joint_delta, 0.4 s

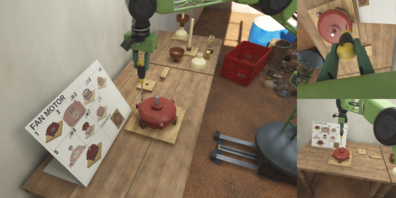R joints -1 54 42 0 84 -55, 1108 16 287, 1 0 -100, 82 -57 0, 32. Torso joints 580. Base. Camera 1228 705 728, -16 -74 -65, -98 21 0

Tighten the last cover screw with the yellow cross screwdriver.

R509515469498514147468 B500500500
